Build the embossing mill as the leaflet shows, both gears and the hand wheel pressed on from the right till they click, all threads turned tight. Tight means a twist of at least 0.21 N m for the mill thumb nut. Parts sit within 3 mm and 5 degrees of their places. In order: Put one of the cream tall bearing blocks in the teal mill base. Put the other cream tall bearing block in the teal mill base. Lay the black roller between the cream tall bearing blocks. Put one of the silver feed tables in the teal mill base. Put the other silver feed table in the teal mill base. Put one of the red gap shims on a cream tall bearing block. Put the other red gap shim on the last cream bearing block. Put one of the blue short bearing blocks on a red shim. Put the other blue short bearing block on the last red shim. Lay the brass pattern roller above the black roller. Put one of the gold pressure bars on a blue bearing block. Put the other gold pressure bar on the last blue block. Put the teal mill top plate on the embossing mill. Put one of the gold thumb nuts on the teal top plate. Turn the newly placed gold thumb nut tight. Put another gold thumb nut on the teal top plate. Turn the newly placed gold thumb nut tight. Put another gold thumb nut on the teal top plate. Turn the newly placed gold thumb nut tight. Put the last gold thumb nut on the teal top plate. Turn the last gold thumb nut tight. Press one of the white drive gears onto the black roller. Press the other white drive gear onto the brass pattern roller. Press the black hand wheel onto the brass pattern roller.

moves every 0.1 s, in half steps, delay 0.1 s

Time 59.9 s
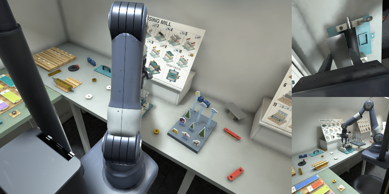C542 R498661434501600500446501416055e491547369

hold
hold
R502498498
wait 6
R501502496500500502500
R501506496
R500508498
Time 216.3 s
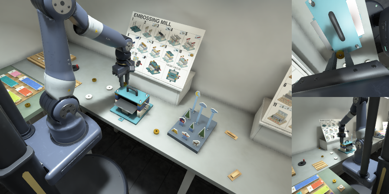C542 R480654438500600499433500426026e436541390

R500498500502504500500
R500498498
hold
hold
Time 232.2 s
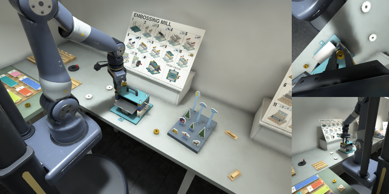C542 R472653426500600501448499585025e428539380

R500498500500556500500
R500498500500584502500
R500498500500604502500
R500498500500612502500
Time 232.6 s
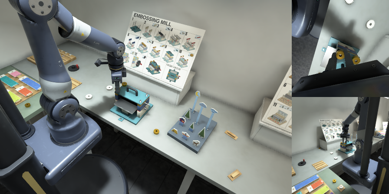C542 R472653426500600501495499600025e428539380

R500498500502616502500
R500500500502616502500
R500500500502616502500
R500500500500616502500
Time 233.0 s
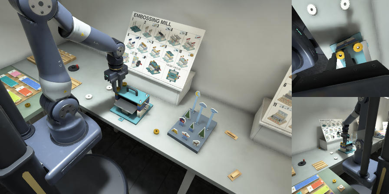C542 R472653426500600501573499568025e428539380

R500500500500616502500
R500500500502616502500
R500500500502618502500
R500500500501616504500
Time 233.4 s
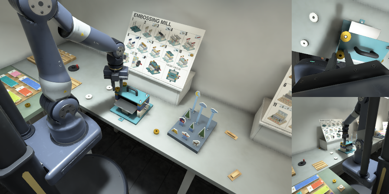C542 R472653426501600501599499486025e427539380

R500500500501616504500
R500500500502616502500
R500500500502614502500
R500500500502616502500
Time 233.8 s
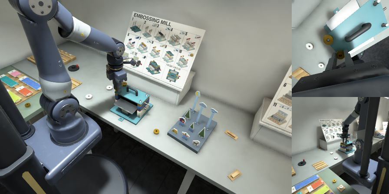C542 R473653426501600501553500415025e428539380

R500500500502618502500
R500500500502616502500
R500500500502616502500
R500500500502614502500
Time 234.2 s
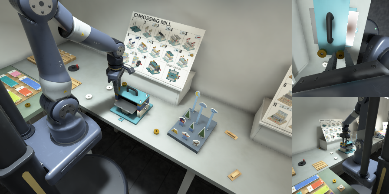C542 R473653426501600500468500405025e428539380

R500500500502616502500
R500500500502614502500
R500500500502616502500
R500500500502616502500
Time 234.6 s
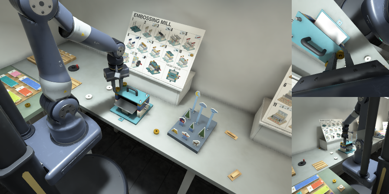C542 R472653426500600500407500464025e428539380

R500500500500612502500
R500500500500594502500
R500500500500570502500
R500498500500538502500
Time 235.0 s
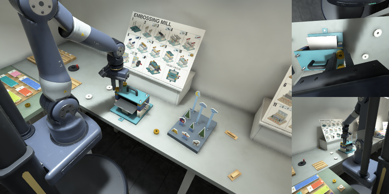C542 R472653426500600501408500538025e428539380

hold
hold
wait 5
R500498500502500500510
R500498500502498500500
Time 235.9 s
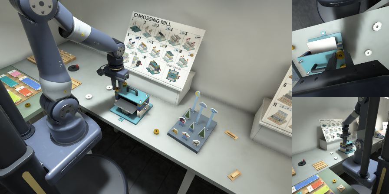C542 R472653426500600500412500548025e428539380

R500498500500496502500
R500498500500490502500
R500500500500470500500
R500500498500448498500
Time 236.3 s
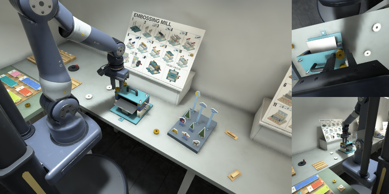C542 R472653427500600501410499544035e428539380

R500500498500420498500
R500500500500400500500
R500500500500394500500
R500500498500392498500
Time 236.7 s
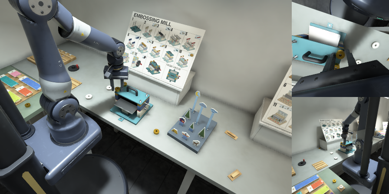C542 R472653427500600501401500489035e428539380

R500498498500390498500
R500498500500390500500
R500500500500392500500
R500500500500390498500
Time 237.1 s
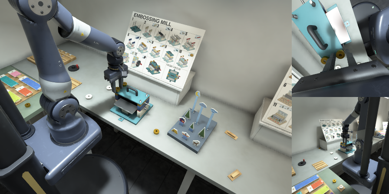C542 R472653426500600501441501419035e427539380

R500500500500390498500
R500500498500392498500
R500500498500390500500
R500500500500390500500
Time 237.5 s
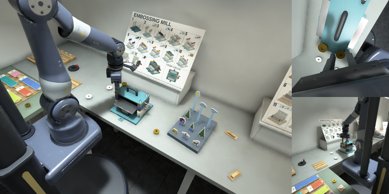C542 R472653426501600501520501402035e427539380

R500500500500392498500
R500500500500390498500
R500500498500390498500
R500500498500390498500
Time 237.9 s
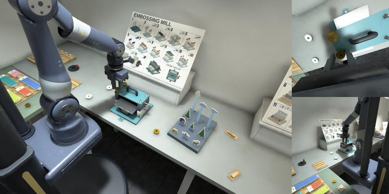C542 R472653427500600501586501449035e427539380

R500498500500390498500
R500498500500390498500
R500500500500390498500
R500500498498392498500
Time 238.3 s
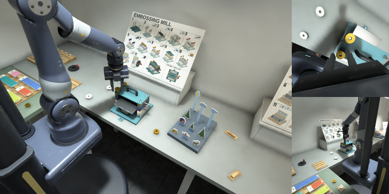C542 R472653427500600502595500530035e427539380

R500500498498390498500
R500500500500390500500
R500500500500392500500
R502500500500394498500
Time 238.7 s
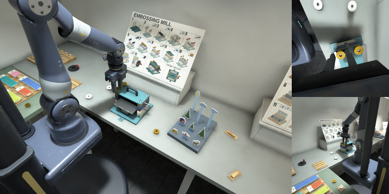C542 R472653426500600501542499591035e428539380

R502498498500412498500
R500498498500436500500
R500500500500464500500
hold
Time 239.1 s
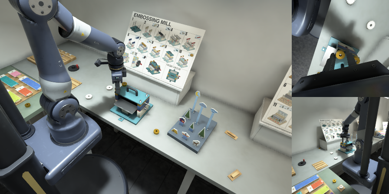C542 R472653426500600501478499597035e428539380

R500500500500498500500
hold
hold
R500500498502500500480
hold
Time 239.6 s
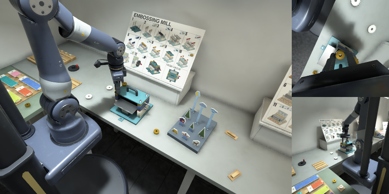C542 R472653427500600500472499596035e428539380

hold
R500498500
R500498500500506500500
R500498500500526500500
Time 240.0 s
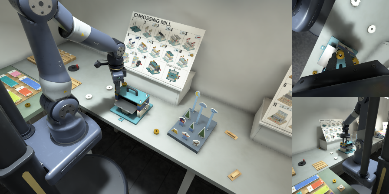C542 R472653426499600501472499596025e428539380

R500498500500552500500
R500498500500580502500
R500498500500598502500
R500498500500608502500
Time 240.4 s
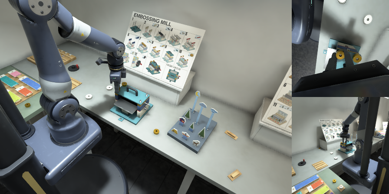C542 R472653426500600501509499600025e428539380

R500498500500610502500
R500498500500610502500
R500498500500610502500
R500498500499612504500
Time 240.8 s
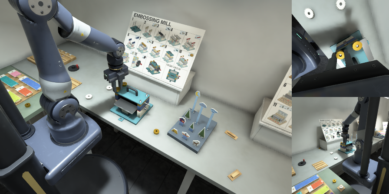C542 R472653427501600501579499561025e427539380

R500498500501612504500
R500500498502612502500
R500500498502610502500
R498500500502610502500
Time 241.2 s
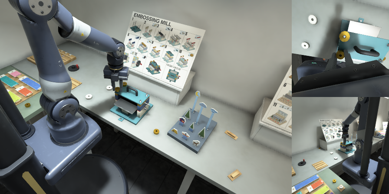C542 R473653427501600501598500481025e427539380

R498500500501610504500
R498500500501610504500
R498500500501612504500
R498500500502612502500
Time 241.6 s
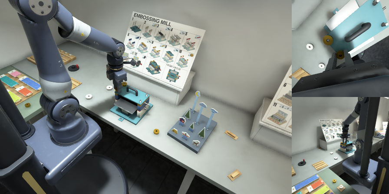C542 R473653426501600501552500415025e428539380

R498500500502610502500
R498500500502610502500
R498500500502610502500
R498500500502610502500
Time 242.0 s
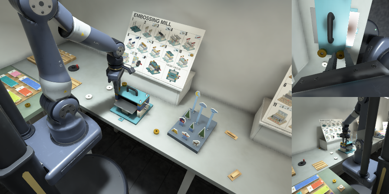C542 R473653426501600500471501404025e428539380

R498500500502610502500
R498500500502610502500
R498500500502612502500
R500500502502612502500
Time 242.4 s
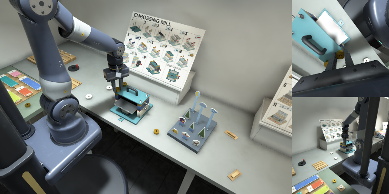C542 R473653426501600500409501458025e428539380

R500500502502606502500
R500500502502588502500
R500500500502566502500
R500500500502538502500
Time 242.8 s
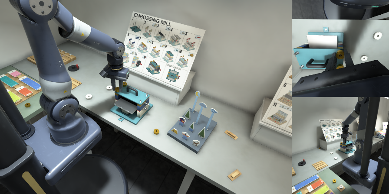C542 R472653426500600500406500533025e428539380

hold
hold
hold
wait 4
R500500500502500500510
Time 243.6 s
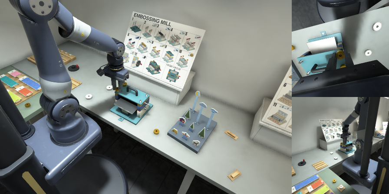C542 R472653426500600500412500548025e428539380

R500500500502498500500
R500500500500496502500
R500500500500490502500
R500500500500470500500
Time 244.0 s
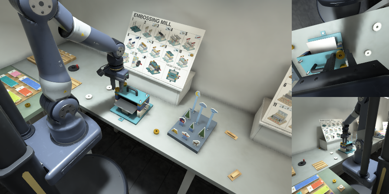C542 R472653426500600500412500547035e428539380

R500500498500446498500
R500500500500422498500
R500500500500400500500
R500500500500390500500
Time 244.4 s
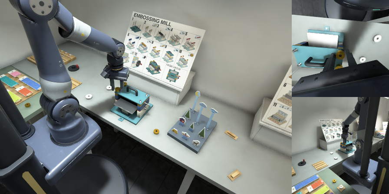C542 R472654426500600501401500510035e428539380

R500500498500390498500
R500500498500392498500
R500500500500390500500
R502500500500392500500
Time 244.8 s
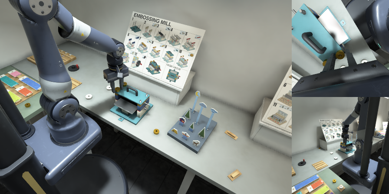C542 R472654426501600501426501433035e428539380

R502498500500390500500
R500498500500392498500
R500500498500390498500
R500500498500390498500
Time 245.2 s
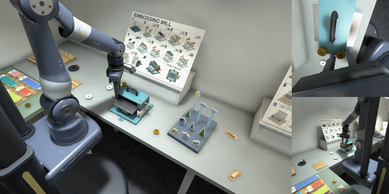C542 R472653427500600501499501400035e428539380

R500500500500392500500
R500500500500390500500
R500500500500390498500
R500500498500390498500
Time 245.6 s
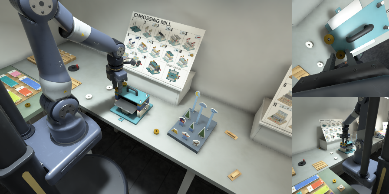C542 R472654427500600501573501432035e428539380

R500500498500390498500
R500500500500390498500
R500498500500390498500
R500498500500390498500
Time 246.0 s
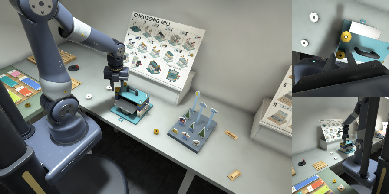C542 R472654426500600502600500509035e428539380

R500500498500390498500
R500500498500390498500
R500500500498390498500
R500500500498392498500
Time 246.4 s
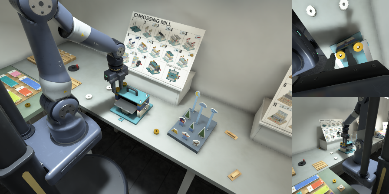C542 R472654426500600502560499580035e428539380

R500500500500394500500
R500500498500412500500
R502500498500436498500
R500498500500464500500
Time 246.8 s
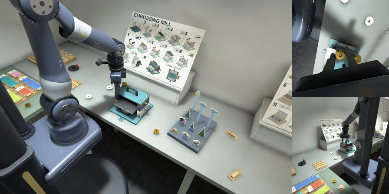C542 R472654426500600501488499599035e428539380

R500498500500488500500
hold
hold
R500500500500500500480
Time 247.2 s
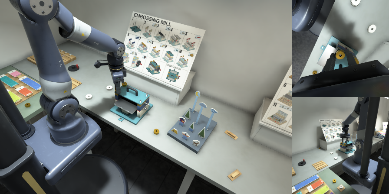C542 R472653426500600501472499596035e428539380

hold
hold
R500500500
R500500500502506500500
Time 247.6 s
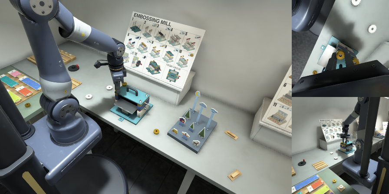C542 R472654426500600500472500596025e428539380

R500500500502526500500
R500500500500552502500
R500500500502580502500
R500500500502600502500
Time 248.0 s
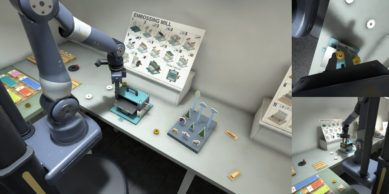C542 R472654426500600500492499600025e428539380

R500500500500608502500
R500500500500610502500
R500500500502610502500
R500500500502612502500
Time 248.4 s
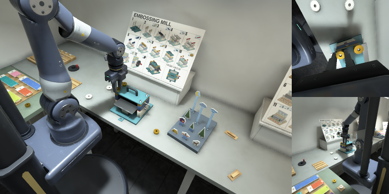C542 R472654426500600501565499576025e428539380

R500500500500610502500
R500500500500608502500
R500500500502610502500
R500500500502612502500
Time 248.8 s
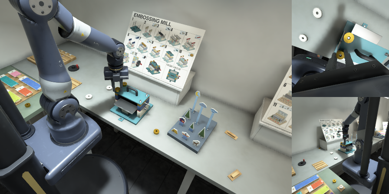C542 R472654426501600501600499503025e428539380

R500500500501612504500
R500500500501610504500
R500500500502610502500
R500500500502610502500
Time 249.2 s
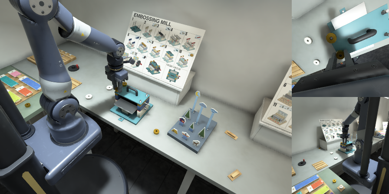C542 R473654426501600501568500427025e428539380

R500500500502610502500
R498500500502610502500
R498500500502612502500
R500500500502610502500
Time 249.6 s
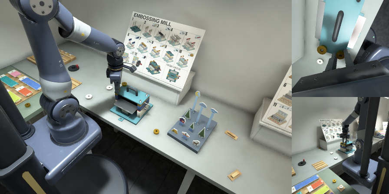C542 R473654426501600500491500400025e428539380

R500500500502612502500
R500500500502610502500
R500500500502610502500
R500500500502610502500
